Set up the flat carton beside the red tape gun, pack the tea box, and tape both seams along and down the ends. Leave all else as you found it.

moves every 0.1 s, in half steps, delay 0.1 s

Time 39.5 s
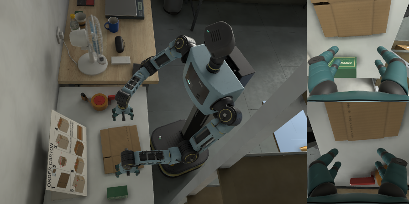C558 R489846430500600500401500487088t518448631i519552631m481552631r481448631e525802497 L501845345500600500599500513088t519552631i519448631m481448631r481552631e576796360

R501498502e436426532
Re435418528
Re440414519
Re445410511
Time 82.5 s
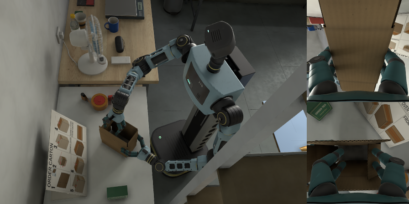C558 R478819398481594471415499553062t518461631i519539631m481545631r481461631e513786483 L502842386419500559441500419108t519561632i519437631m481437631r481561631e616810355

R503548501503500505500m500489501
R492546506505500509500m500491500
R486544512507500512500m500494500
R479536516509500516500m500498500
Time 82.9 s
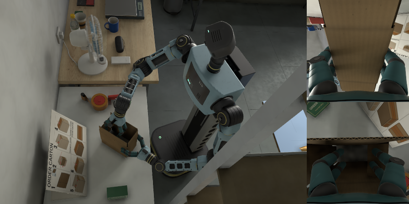C558 R479827397479594473415496553062t518461631i519539631m481535631r481461631e515788483 L502842386419500559441500419108t519561632i519437631m481437631r481561631e616810355

R477526517509500516500m500501500
R483514514m500504500
Rm500506500
Rm500508501
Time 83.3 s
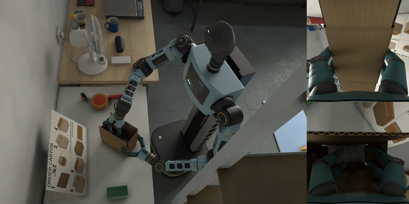C558 R475832399472593477416487552062t518461631i519539631m481531631r481461631e516789484 L502842386419500559441500419108t519561632i519437631m481437631r481561631e616810355

R497500504m500510501
Rm500511500
Rm500511500
Rm500511500
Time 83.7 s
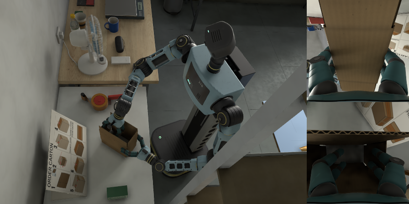C558 R475832399471593478416486552061t518461631i519539631m481534631r481461631e516789484 L502842386419500559441500419108t519561632i519437631m481437631r481561631e616810355

Rm500510500
Rm500510500
hold
Rm500509499
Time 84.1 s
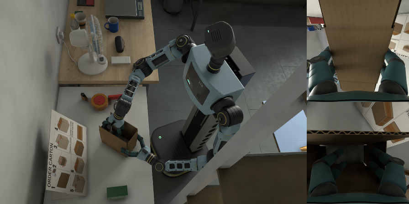C558 R475832399471593478416486552061t518461631i519539631m481538631r481461631e516789484 L502842386419500559441500419108t519561632i519437631m481437631r481561631e616810355

hold
hold
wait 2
R501496502500500500500
R513486495497500495500
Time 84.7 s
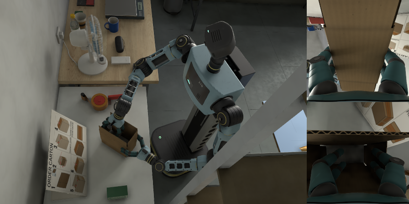C558 R475832399471593478416486552061t518461631i519539631m481539631r481461631e516789484 L501842386419500559441500419108t519561632i519437631m481437631r481561631e616810355

R525472487493500488500
R530452484488500482500
R530436484488500482500m500504500
R533424482490500485500m500502500e487480489
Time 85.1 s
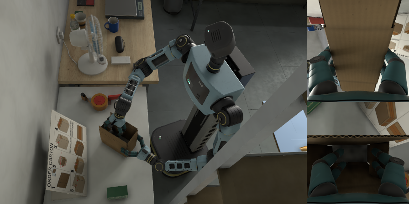C558 R478828397477594474415494553061t518461631i519539631m481544631r481461631e516789483 L501842386419500559441500419108t519561632i519437631m481437631r481561631e616810355

R538418477m500499500
R545412474m500495500
R552408470m500494500 Lm500521505r500486504
R566420462
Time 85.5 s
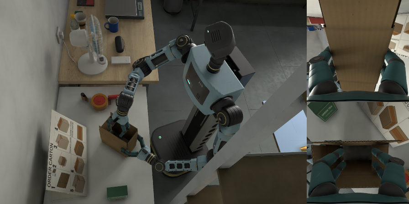C558 R484815394482594471415500553061t518461631i519539631m481543631r481461631e514786481 L502842386419500559441500419108t519561632i519437631m481437631r481561631e616810355

R577444454
R577482454
R569516459
R546542475
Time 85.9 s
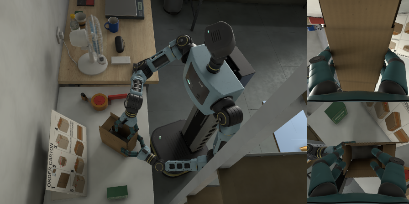C558 R496807386482594471415500553061t518461631i519539631m481540631r481461631e515783473 L502842386419500559441500419107t519561632i519438631m481437632r481562632e616810355

R520554491
R491546509
R468532524
R455518531e487498530
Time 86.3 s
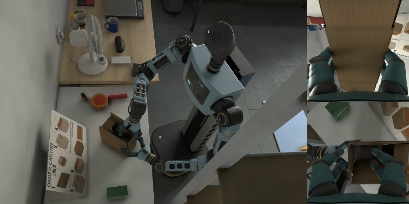C558 R499814385482594471415500553061t518461631i519539631m481540631r481461631e517787472 L502842386419500559441500419107t519561632i519438631m481437632r481562632e616810355

R452514533
R455520531
R461532528
R470542521r500507500
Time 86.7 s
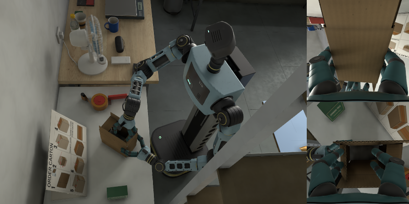C558 R491817389482594471415500553062t518461631i519539631m481540631r481455631e516786477 L502842386419499559441500419107t519561632i519438631m481437632r481562632e616810355

R481548515r500508500
R493548508499500498500r500509500
R499548503497500495500r500511500
R508546498494500492500r500509500
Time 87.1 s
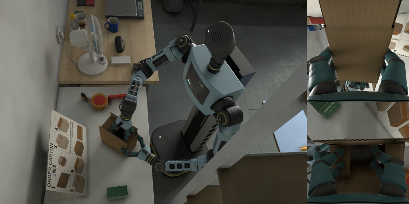C558 R488824391483594470415502553062t518461631i519539631m481540631r481459631e516789479 L502842386419500559441500419107t519561632i519438631m481437632r481562632e616810355

R517544493492500489500r500506500
R523536488491500487500
R525526487491500487500r500499501
R518516491493500490500r500496501
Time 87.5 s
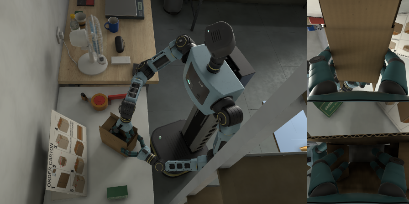C558 R491831390490594467416509553062t518461631i519539631m481540631r481468630e518792480 L502842386419500559441500419107t519561632i519438631m481437632r481562632e616810355

Rr500494501
R506502499r500492501
Rr500491501
Rr500490500
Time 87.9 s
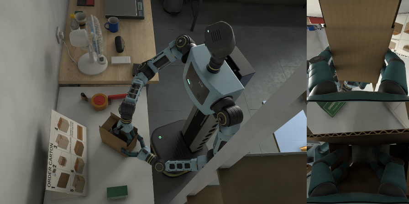C558 R492832389493593464416514553062t518461631i519539631m481540631r481468631e519793480 L502842386419500559441500419107t519561632i519438631m481437632r481562632e616810355

Rr500489500
Rr500489500
Rr500490500
Rr500491500
